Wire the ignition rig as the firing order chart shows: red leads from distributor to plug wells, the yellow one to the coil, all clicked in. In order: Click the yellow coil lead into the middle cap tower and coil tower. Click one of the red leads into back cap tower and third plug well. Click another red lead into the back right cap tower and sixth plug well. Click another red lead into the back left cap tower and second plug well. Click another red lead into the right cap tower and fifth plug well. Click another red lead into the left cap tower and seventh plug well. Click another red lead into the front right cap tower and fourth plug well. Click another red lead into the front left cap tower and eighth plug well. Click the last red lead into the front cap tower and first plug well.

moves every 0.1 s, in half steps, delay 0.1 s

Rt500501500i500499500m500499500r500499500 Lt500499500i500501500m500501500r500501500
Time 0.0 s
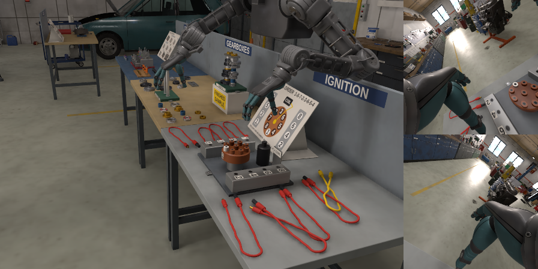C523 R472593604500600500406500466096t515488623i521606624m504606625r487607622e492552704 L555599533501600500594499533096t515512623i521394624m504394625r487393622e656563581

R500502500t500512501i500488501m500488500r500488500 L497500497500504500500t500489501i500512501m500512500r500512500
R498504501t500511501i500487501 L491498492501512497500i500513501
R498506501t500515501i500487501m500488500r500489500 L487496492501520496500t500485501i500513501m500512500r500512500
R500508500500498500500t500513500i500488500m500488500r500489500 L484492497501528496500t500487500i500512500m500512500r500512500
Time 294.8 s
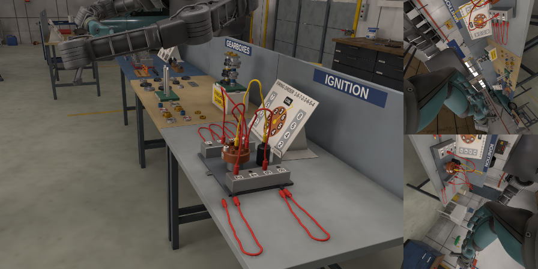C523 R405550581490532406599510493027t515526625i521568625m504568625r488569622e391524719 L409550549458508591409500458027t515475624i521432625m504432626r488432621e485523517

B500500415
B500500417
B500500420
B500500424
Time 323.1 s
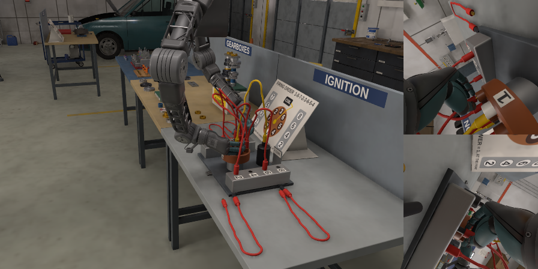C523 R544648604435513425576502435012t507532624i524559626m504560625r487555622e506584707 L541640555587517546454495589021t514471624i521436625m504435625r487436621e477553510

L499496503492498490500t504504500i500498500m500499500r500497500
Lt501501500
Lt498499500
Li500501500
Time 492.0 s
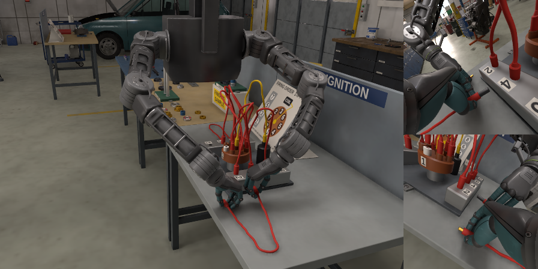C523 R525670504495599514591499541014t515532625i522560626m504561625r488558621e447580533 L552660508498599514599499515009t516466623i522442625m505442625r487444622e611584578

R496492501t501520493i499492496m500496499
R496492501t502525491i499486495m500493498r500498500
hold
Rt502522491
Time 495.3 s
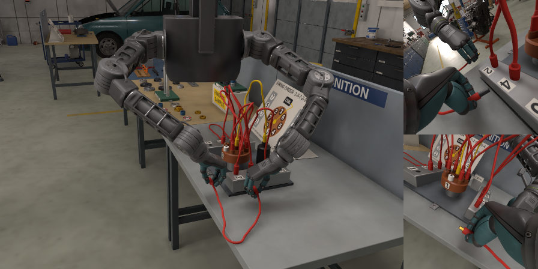C523 R512657519494599514591500541010t515537624i520562626m504562626r488557622e426569540 L552660508499599514599499515009t516466623i522442625m505442625r487444622e617582574

R541498503500492500500 L544500519500490500500 B501499476
R543498503500490500500 L548500518500490500500 B500499475
R544500507500488500500 L546500519501490502500 B500499475
R542502507500490500500 L547502521501490502500 B500499474
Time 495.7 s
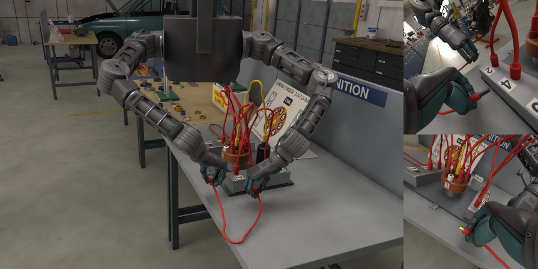C523 R512656519494599515591500541010t515537624i520562626m504562626r488557622e427571543 L552660508499599514599499515009t516466623i522442625m505442625r487444622e619581572

R544500505498490501500 L548498518500490500500 B500499474
R544500505498490501500 L548500518500490500500 B500499474
R544500507500490500500 L547502521500490500500 B501499474
R544500505500490500500 L546500519500488500500 B501499474
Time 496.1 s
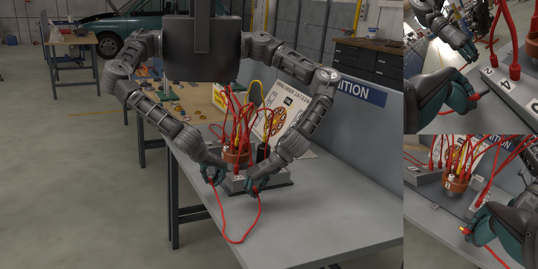C523 R512657519493599514591500541010t515537624i520562626m504562626r488557622e429572548 L552660508498599514599500514009t516466623i522442625m505442625r487444622e621579570

R541500503500490500500 L544498517500488500500 B500499475
R539500504500490500500 L544500517500490500500 B500499476
R538500507500490500500 L542502520500492500500 B501499477
R539498502500492500500 L541500516500492500500 B501499478
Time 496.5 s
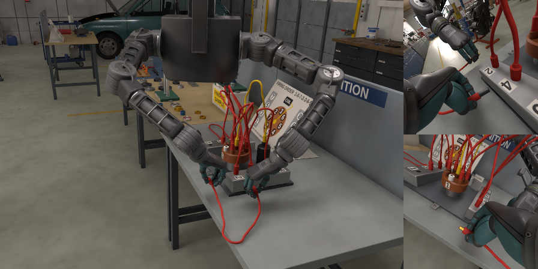C523 R512657519494599514591500541010t515537624i520562626m504562626r488557622e432574552 L551661508498599514599499515009t516466623i522442625m505442625r487444622e623577568

R536498501500492500500 L536498513500492500500 B500499479
R532502507500492500500 L535500516502492499500 B500499480
R529502505500492500500 L534500514500492500500 B500499482
R528500501498494501500 L531500511500494500500 B500499483
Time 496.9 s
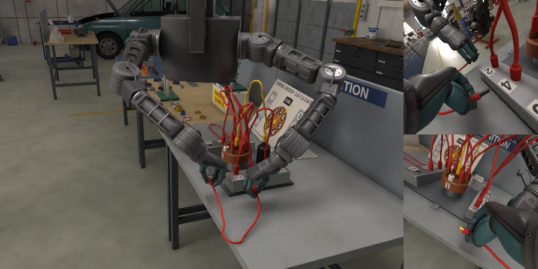C523 R511657519494599515591500541010t515537624i520562626m504562626r488557622e434575555 L551660508499599515599499515009t516466623i522442625m505442625r487444622e624575566

R525498500498496501500 L527500510500494500500 B501500485
R520500504500496500500 L522500510 B501500487
R519500500500496500500 L521500506500496500500 B500500489
R516500503500496500500 L517500507500496500500 B500499491
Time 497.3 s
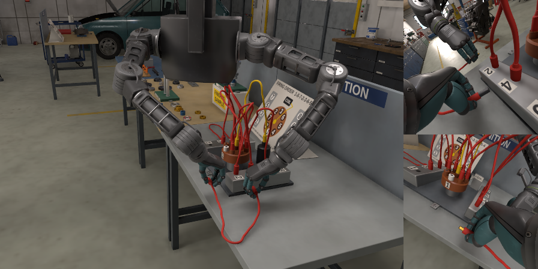C523 R511656518494599514592500540010t515537624i520562626m504562626r488557622e436576558 L551660507499599514599499514009t516466623i522442625m505442625r487444622e624574565

R512502504500496500500 L513500506500496500500 B500500493
R506500500 L509498501 B500500495
R504500499
hold
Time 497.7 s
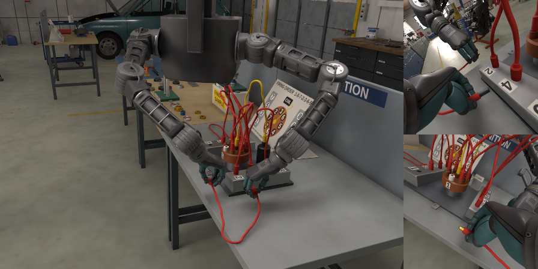C523 R511657519494599514592500540010t515537624i520562626m504562626r488557622e437576559 L551660507499599514599499514009t516466623i522442625m505442625r487444622e624573564

hold
L500500500
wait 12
R501492502496496495500 L502488499495504504500
R501482504491492490500e469500502 L506476498488510508500
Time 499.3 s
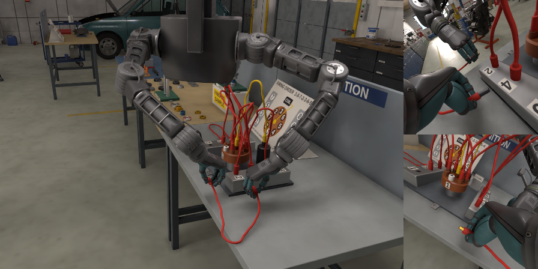C523 R511657519494599514592500540010t515537624i520562626m504562626r488557622e436576559 L551660507499599514599499514009t516466623i522442625m505442625r487444622e624573565

R499470504486490483500e453502503 L511464494480514511500
R500464506483488480500e445500505 L511458496477518514500
R497458505480484477500 L513450494474522517500
R500456506480482477500 L513450496472524518500
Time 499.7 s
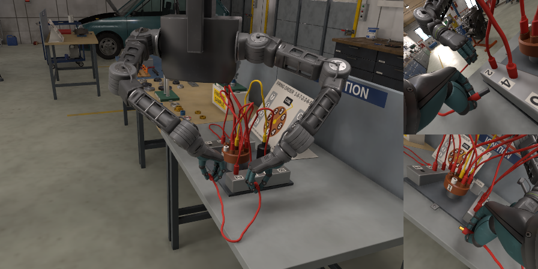C523 R512650519505600504588494547010t515537624i520562626m504562626r488556622e426575559 L553653506491600501600509503009t516466623i522442625m505442625r487444622e628569570

R498458507479482475500 L515450493470524518500
R499462511479484475500 L513454496471522520500
R497464511479484475500 L511458496471522520500
R497466511479482475500 L511462496471524520500
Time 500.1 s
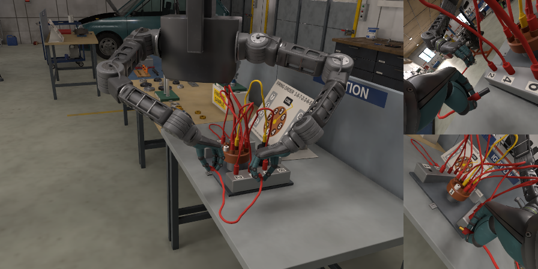C523 R512642521522597490580488559010t515537624i520562626m504562626r488556621e416575562 L555642504477596483597520484009t516466623i522442625m505442625r487444622e632566575

R497468511479482475500 L511466496470524518500
R497470511479482473500 L510468497473524519500
R497472511479482475500 L510472499473524519500
R497474511479482475500 L510472499471524520500
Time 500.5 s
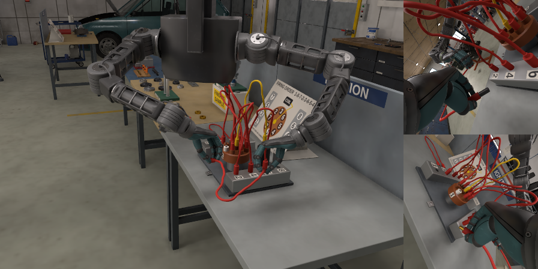C523 R512635522541589480569484570010t516537624i520562626m504561626r488556621e408578565 L556635503461587469589527463009t516466623i522442625m505442625r487444622e634565578

R499472511479482475500 L513474500470524518500
R499476515479482475500 L513474500470524518500
R499476515477482476500 L513476502470522518500
R499476515477484476500 L513478502470522518500
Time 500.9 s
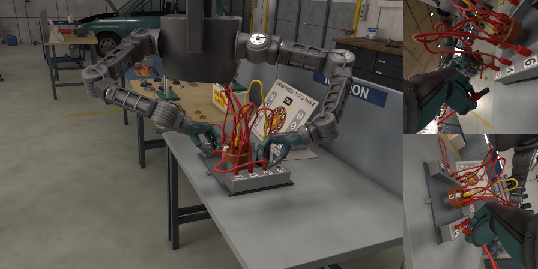C523 R513629525558577474557485581010t516537624i520562626m504561626r488556621e403582570 L558629503445573460578528444009t516466623i522442625m505442625r487444622e635564580

R501476516477484476500 L516478503470524518500
R501478516477484476500 L516478505470524518500
R501478516477484476500 L517478507470524518500
R502478518477484474500 L520478508470522516500
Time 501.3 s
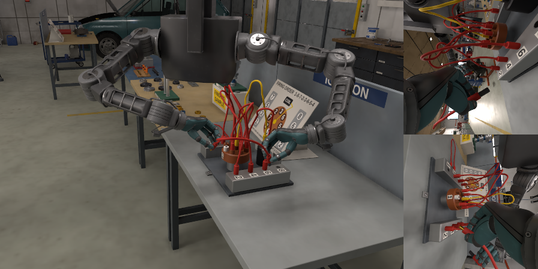C523 R513624528573561470545490588010t516537624i520562626m504561626r488556621e399587574 L561624504430556456564523427009t516466623i522442625m505442625r487444622e635564580

R504478520477484474500 L522478510470522518500
R505480522477484476500 L525480511470522518500
R504480524477482476500 L528480514470524518500
R505480528477482476500 L529480518470524518500
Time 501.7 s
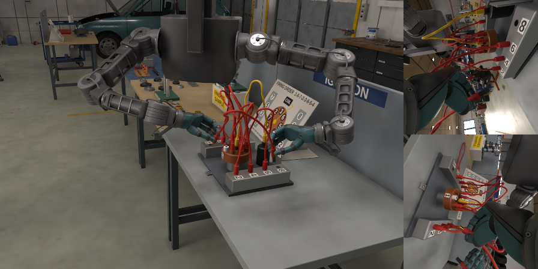C523 R515619532585543470534497594010t516537624i520562626m504561626r488556621e398592578 L565619506417538458549513414009t516466623i522442625m505442625r487444622e635564581

R507482534479482475500 L535482522470524518500
R507484542482480476500 L540484531473526519500
R506488557486474477500 L550488545480528521500
R507492573491472478500 L560494560487530523500
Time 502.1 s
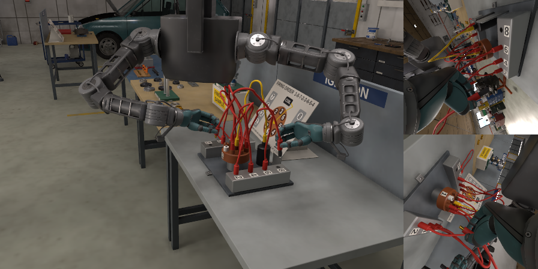C523 R516614540595524478521506598010t516537624i520562626m504561626r488556621e398598582 L572614512407519468532500405009t516466623i522442625m505442625r487444622e635564581

R512506589496470482500 L563512576494530521500
R517520596501472489500 L556530589501528516500
R525538589503476495500 L536554589505526509500
R534550577502482499500 L513572584503522503500
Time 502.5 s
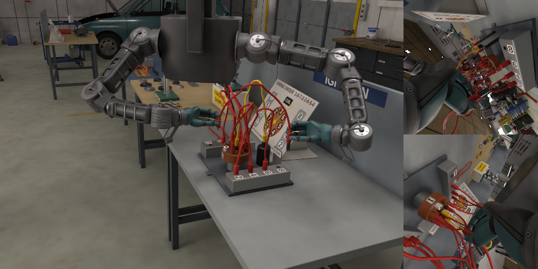C523 R519616558599513497503507600010t516537624i520562626m504562626r488556621e399603586 L583617528401505487513499401009t516466623i522442625m505442625r487444622e636564583

R539556561502486499500 L492580572500518500500
R536552547500492500500 L483576558500514500500
R530546532500494500500 L480564542500512500500
R522534522499496503500 L483550531499510498500
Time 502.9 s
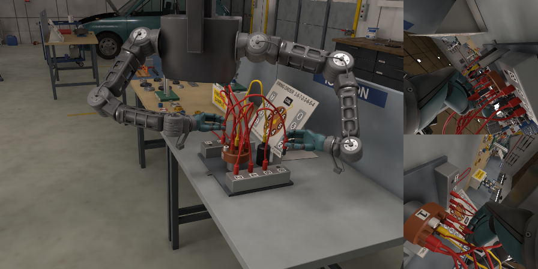C523 R526626570599512505494506600010t516537624i520562626m504562626r488556621e405608587 L582632542400504498502500400009t516466623i522442625m505442625r487444622e635569583

R512520511 L491528518
hold
R500502500500500500500 L500500500
hold
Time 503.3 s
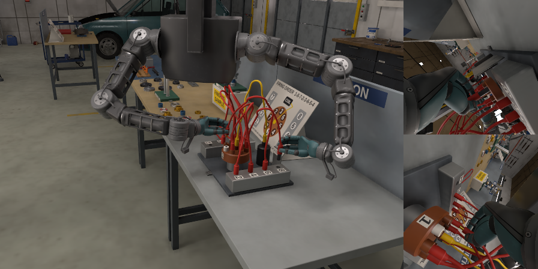C523 R528630573599513506493506600010t516537624i520562626m504562626r488556621e406609587 L580638546400505502498499400009t516466623i522442625m505442625r487444622e634571582

hold
hold
hold
hold
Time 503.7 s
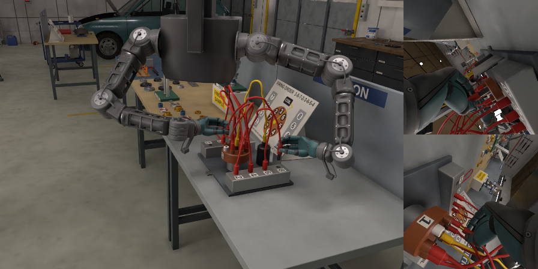C523 R528630573599513506493506600010t516537624i520562626m504562626r488556621e406609587 L580637546400505502498499400009t516466623i522442625m505442625r487444622e634571582

L501500497
hold
hold
hold
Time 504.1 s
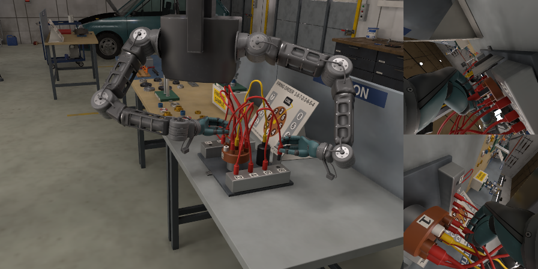C523 R528630572599513506493506600010t516537624i520562626m504562626r488556621e406609587 L580637545400505502498499400009t516466623i522442625m505442625r487444622e634571582

hold
hold
hold
hold
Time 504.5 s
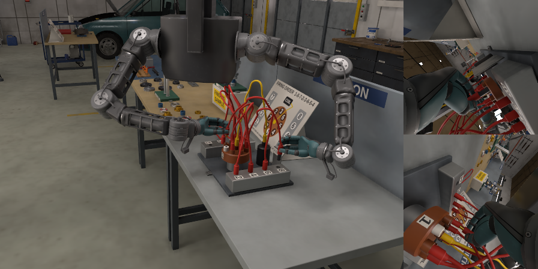C523 R528630572599513506493506600010t516537624i520562626m504562626r488556621e406609587 L580637545400505502498499400009t516466623i522442625m505442625r487444622e634571582

hold
hold
R499516498496500499500 L501518497
R499530496491500499500 L503536495e487522481
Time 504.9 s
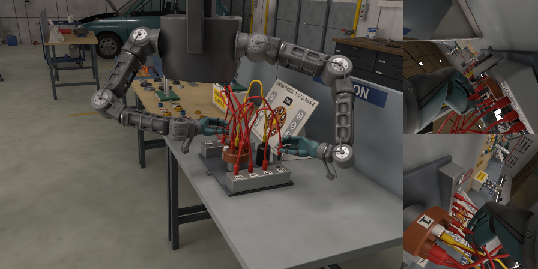C523 R528630572599513506493507600010t516537624i520562626m504562626r488556621e406609587 L580638545400505502498499400009t516466623i522442625m505442625r487444622e634571582

R499530498 L503534497
R500516500496500499500t501517494i500486496m501493497 L501518497
R502506499t501514495i500488496m501494497
hold
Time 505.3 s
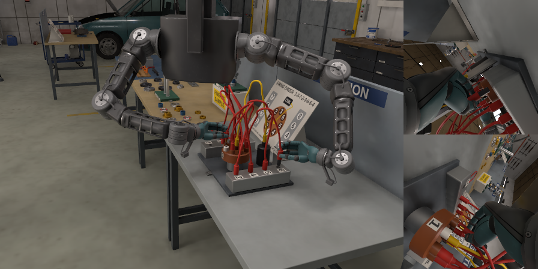C523 R528635572599513506493511599010t516537624i520562626m504562626r488556621e407611588 L581643545400505502498499400011t516466623i522441625m505441625r487444622e632574580

hold
hold
hold
hold
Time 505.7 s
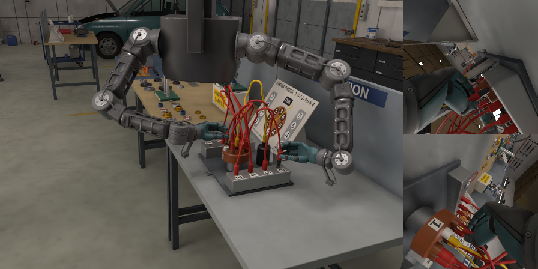C523 R528635572599513506493511599010t517537624i521562626m505561625r488556621e407611588 L581643545400505502498499400012t516467623i522440625m504440626r487444622e632574580

hold
hold
hold
hold
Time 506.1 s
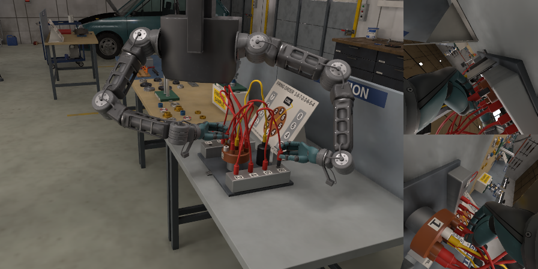C523 R528635572599513506493511599010t517537624i521562626m505561625r488556621e407611588 L581643545400505502498499400013t516468624i522440625m504440626r487444622e632574580

hold
hold
hold
R501504502 L500504500
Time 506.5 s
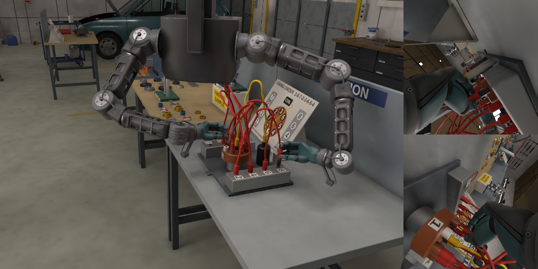C523 R528635572599513506493511599010t517537624i521562626m505561625r488556621e407611588 L581643545400505502498499400013t516468624i522440625m504440626r487444622e632574580

R499508503t500516494i500489496m500495498 L501508502
R499510503 L501512502
R498510501 L501510502
R500510500 L500510500
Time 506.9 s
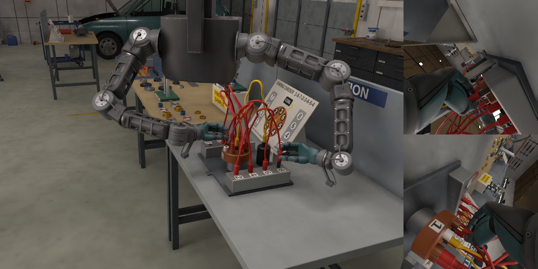C523 R528637572599513506493511599010t517537624i521562626m504561625r488556621e407611589 L581645545400505502498499400013t516468624i522440625m504440626r487444622e632575579

R502510499 L500508500
R500508500t501517494 L500506500
Rt502519493i500487496m500494498
Rt502521491i499486495m500493497
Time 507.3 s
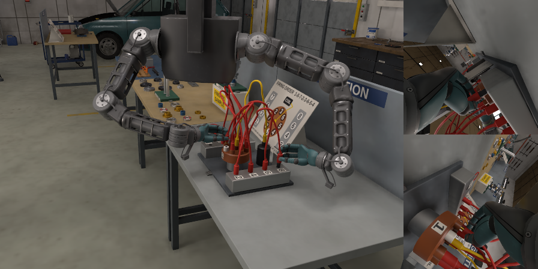C523 R528638572599512506493511599010t516537624i521562626m504561625r488556621e407611589 L581646545400505502498499400013t516468624i522440625m504440626r487445622e631576579

Rt503522491i499485495 L500500500
hold
hold
hold
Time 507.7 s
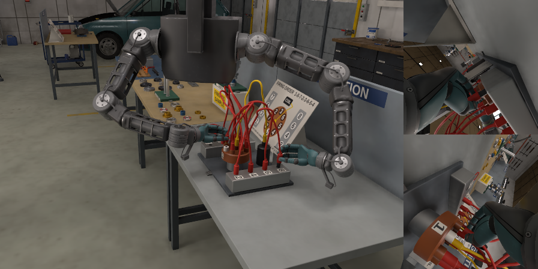C523 R528638572599512506493511599010t516537624i520562626m504562625r488556621e407611589 L581646545400505502498499400013t516468624i522440625m504440626r487445622e631576579

R496506499502500499500t504525489i500483494m500491497 L498502501t502474490i498516494m500510496r500502499
R493510498505500496500t505532483i500478491m500489495 L498506501499500498500t503467485i498520492m500512495
R493516498t505533483 L498516501t504466485i498521492
R493518498t504533483i499477491m501489495 L498524501t504466484i499522491
R493520498 L499528503m501513494
